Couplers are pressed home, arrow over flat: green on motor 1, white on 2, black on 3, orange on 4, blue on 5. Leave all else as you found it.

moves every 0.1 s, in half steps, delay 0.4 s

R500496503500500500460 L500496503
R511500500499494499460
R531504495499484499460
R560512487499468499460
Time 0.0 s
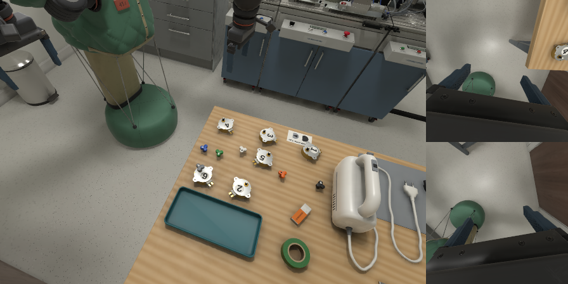C554 R391594368500600500448500414110e273521412 L529613418500600500448500414110e554581540

R587518481499452496462
R600522477499446493500e568572383
R595520478499448493500e572572393
R584516484499454493500e567568408
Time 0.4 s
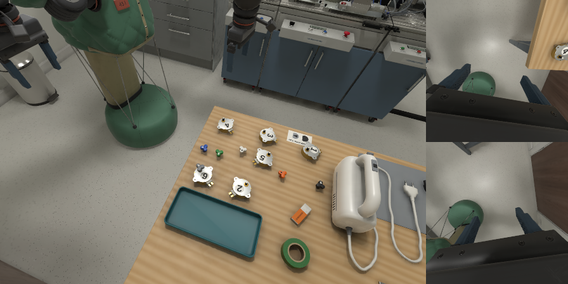C554 R398595367501600500460500408060e277525403 L529613418500600500448500414110e554581540

R571512488499460493500e562572420
R561510489499466496500e557570429 L498496504
R554510487499470496500e554540449
R554512487500470494500e557484473
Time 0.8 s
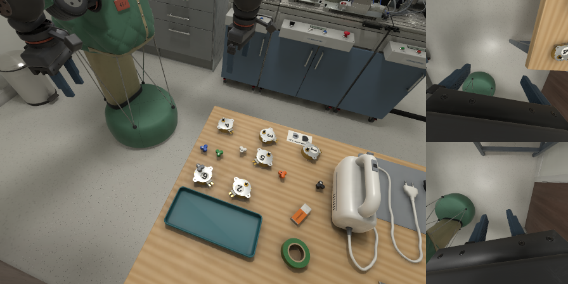C554 R419601361505600501497501400040e291539382 L529613418500600500448500414110e554581540

R560510487500468494500e568428493
R567510489500464494500e583406501 L500496506
R571510488502462496500e596410500
R575514484502460496500e598444487
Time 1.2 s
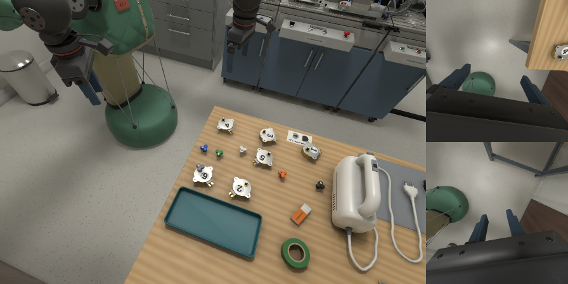C554 R432604358508600502522501402040e302545372 L529613418500600500448500414110e554581540

R580516482502458493500e597480471
R581516481503456494500
R587516481503452494500
R591518483503452494500
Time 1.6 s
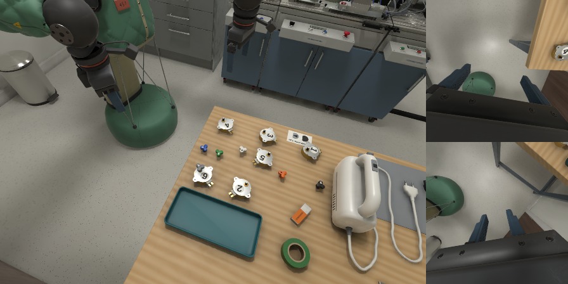C554 R447607355509599506549501413040e319528372 L529613418500600500448500414110e554581540

R595518481503450494500
R597518480503448494500
R602520477506444494500
R605520477506442497500
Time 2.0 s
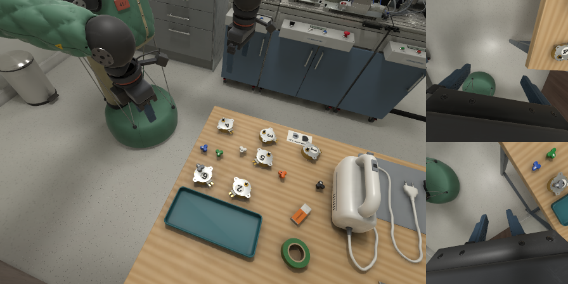C554 R466612350509599512576501435040e339528366 L529613418500600500448500414110e554580540

R610524476506442497500e656526490
R608526477506442497500e657534497
R594530483506448497500 L498496504
R574536488504454499500
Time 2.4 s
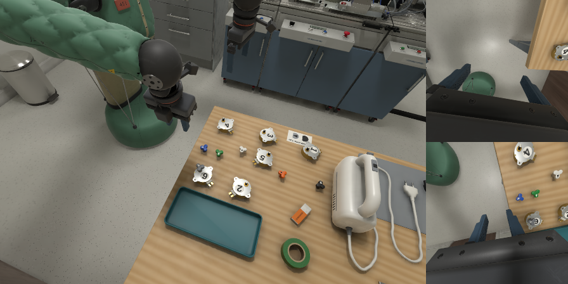C554 R488617344505598520596501471040e365531361 L529613418500600500448500414110e554580540

R550534491501466499500
R527530496501476499500
R511518500501486499500 L497496503
hold
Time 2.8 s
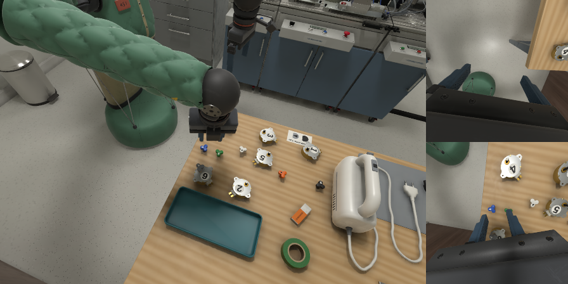C554 R508624339497597525599501510040e391538361 L529613418500600500448500414110e554580540

hold
hold
R498496504
L500498503
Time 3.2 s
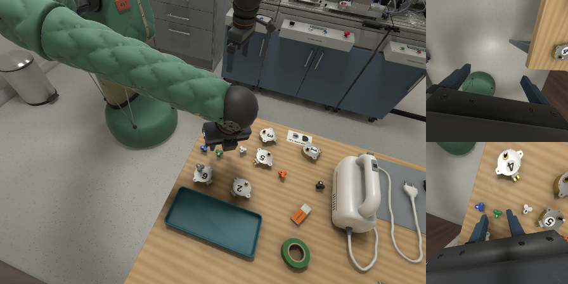C554 R512629338494596526598500522040e397542361 L529613418500600500448500414110e554580540

R499498501
R499508501
R499520501
R499528501497500500500
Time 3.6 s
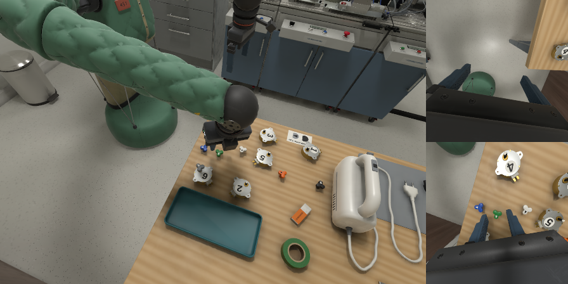C554 R512629339494596526598500522040e397542361 L529613418500600500448500414110e554580540

R499532501
R500524503
R499514501500500500500 L499496501
R499504501
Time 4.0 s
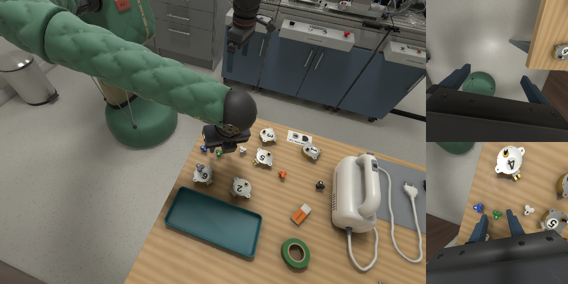C554 R512634338494597525598500522040e397543360 L529613418500600500448500414110e554580540

hold
R500494503500500500460
hold
hold
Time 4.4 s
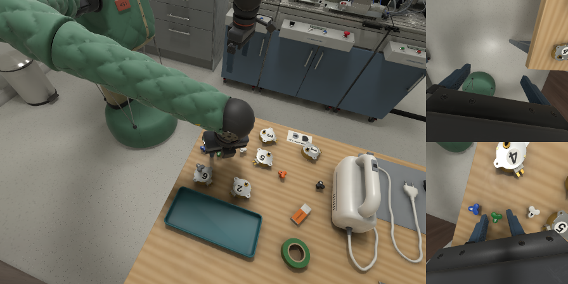C554 R512638338494597525598500522040e398545360 L529613418500600500448500414110e554580540

hold
hold
hold
hold
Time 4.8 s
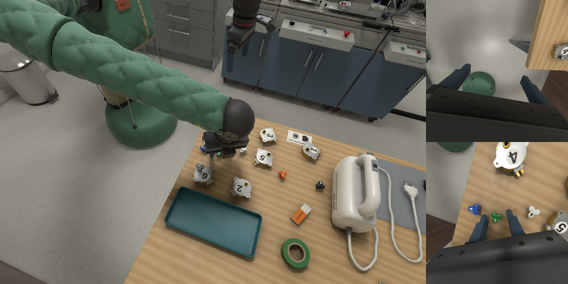C554 R512638338494597525598500522021e398545360 L529613418500600500448500414110e554580540

hold
hold
hold
R498494504
R497492506
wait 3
R499482501
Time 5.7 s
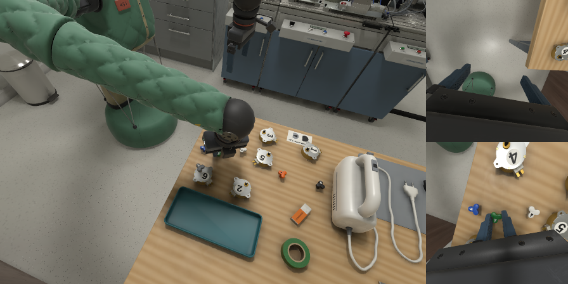C554 R512638339494597525598500522021e398545360 L529613418500600500448500414110e554580540

R499462501
R493432504 L498496504
R484412504e498474510
R463410505
R443422504
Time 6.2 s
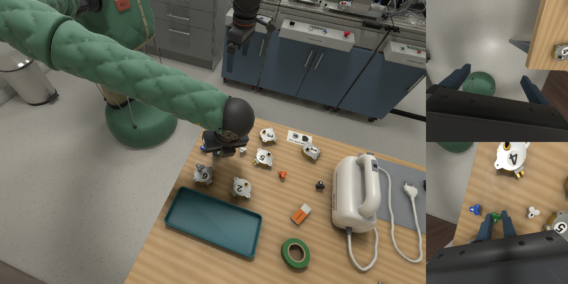C554 R512636339494597525598500522021e397544360 L529613418500600500448500414110e554580540

R438444504
R442464503
R459478503
R473484504
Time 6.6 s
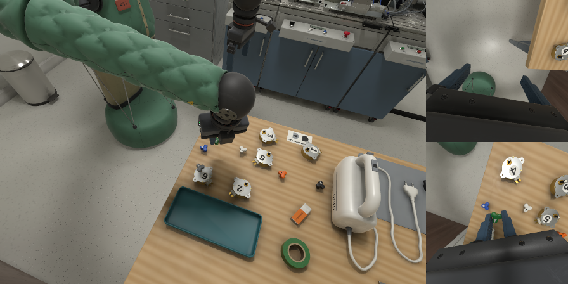C554 R506619339495597525598500522021e387536361 L529613418500600500448500414110e554580540

R487490504
hold
hold
hold
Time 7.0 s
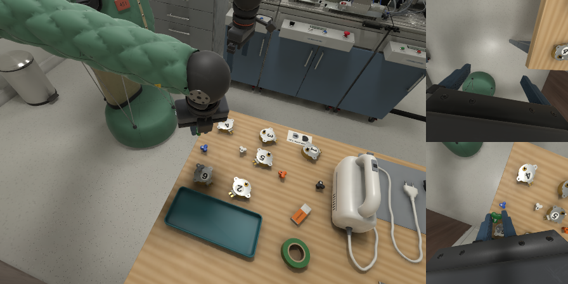C554 R496612339494597525598500522021e377535360 L529613418500600500448500414110e554580540

R497496503
R494492500
R492490497500502500500
R486486494500506500500
R482484492500506500500
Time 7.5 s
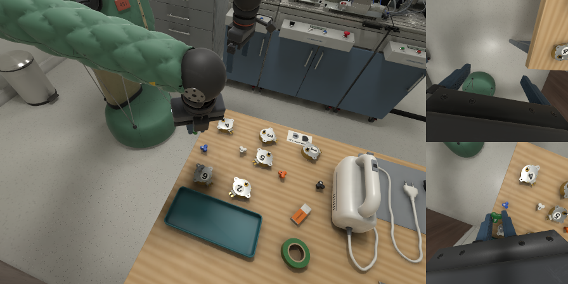C554 R494611339494597525598500522021e377535360 L529613418500600500448500414110e554580540

R476480489500506500500
R473480487500508500500e494500500
R469478485500510500500e493498501
R465474484500512500500e486500500
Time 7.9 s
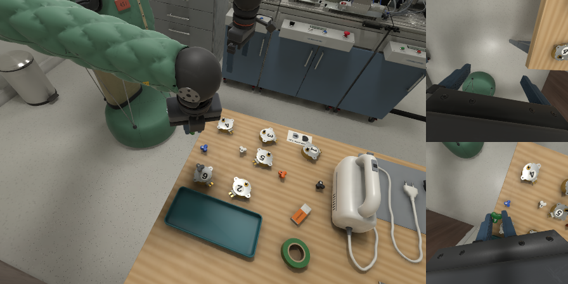C554 R492610337495597525598500519021e374534360 L529613418500600500448500414110e554580540

R459474481500512500500e482504498
R457470478500512500500e477502499
R454472480500514500500e477504499
R451472480500516500500e472504499
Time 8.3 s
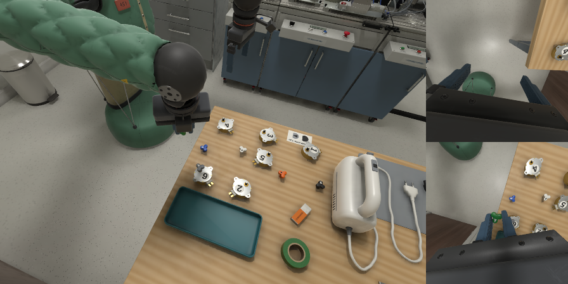C554 R485606333497597526599500511021e367533360 L529613418500600500448500414110e554580540

R448472480500516500500e469506499
R445472480500516500500e469504499
R445474480500518500500e467506501
R443474480500518500500e466508502
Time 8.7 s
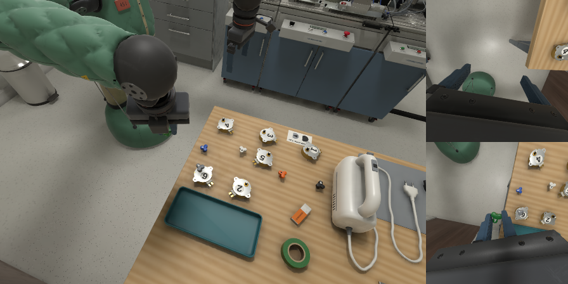C554 R475600328500596526600499501021e357533361 L529613418500600500448500414110e554581540

R441478481500518500500e465510500
R440480483500518500500e462512500
R442482486500518500500e463512502
R442484489500520500500e465514503
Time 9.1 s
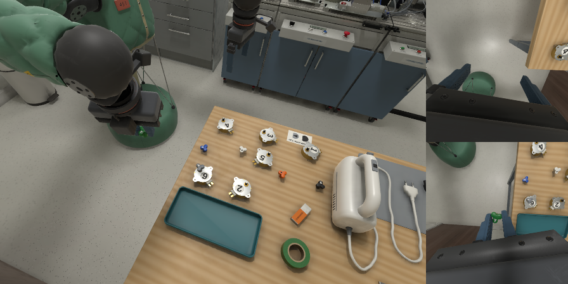C554 R464595323504596526599499488021e345534362 L529613418500600500448500414110e554581540

R442486489501520501500e465516503
R442488489501520499500e463520502
R445492491501518499500e463522502
R448496494500518500500e466522502
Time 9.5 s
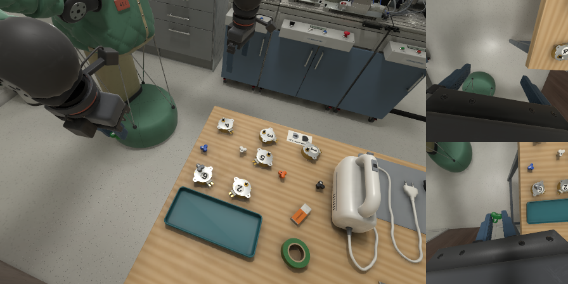C554 R451592319509596525596498473021e332537363 L529613418500600500448500414110e554581540

R452498496500518500500e469524502
R453500497500518500500e469526502
R456502500500518500500e472526502
R459504500500518500500e472530502
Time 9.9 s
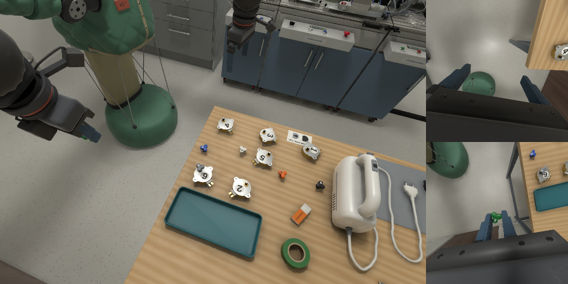C554 R439591317513596525591498459021e320543364 L529613418500600500448500414110e554581540

R463506505500516500500e476532501
R466510505500516500500e477534499
R470510506501516499500e480532499
R476510509501514499500
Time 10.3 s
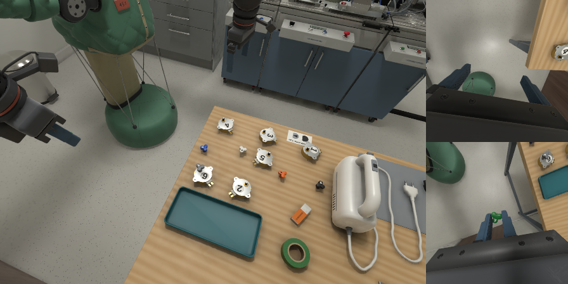C554 R430592316517596523585497447021e310551365 L529613418500600500448500414110e554581540

R479510509500514500500
R483512511500512500500
R486512511500510500500e492524500
R487512512500510500500e494516500
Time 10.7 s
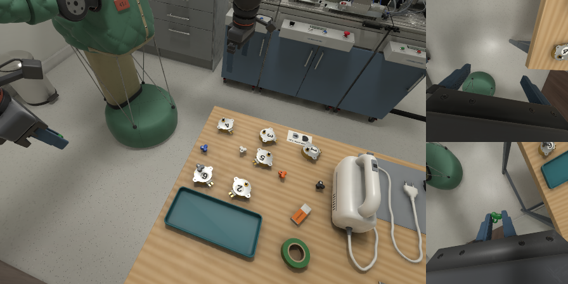C554 R424595316520596521578497438021e303562366 L529613418500600500448500414110e554581540

R488508514500510500500e491510503
R491508514500508500500e497508500
R494508514500508500500e499514499
R497508514500508500500e503524494
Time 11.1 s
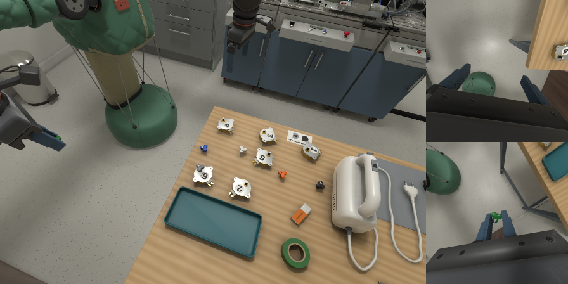C554 R421599318522596519572497431021e299570366 L529613418500600500448500414110e554581540

R500508514500508500500e504528493
R504510516499508499500e506534492
R515516524499512499500e507536490
R533520540500516497500e513552485
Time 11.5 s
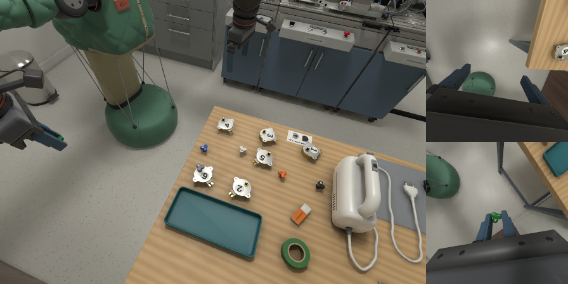C554 R421601320524595518568497427021e297571367 L529613418500600500448500414110e554581540

R537516542500514497500e525574477
R533508535500510497500e532588473
R526500525500508497500
R523500522
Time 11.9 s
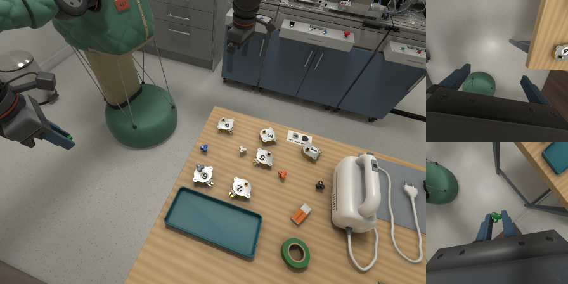C554 R425605325526595516561496421021e296574367 L529613418500600500448500414110e554581540

R522498523500504500500
R522496523500504500500e539566477
R519496520500504500500
R518494519499504499500
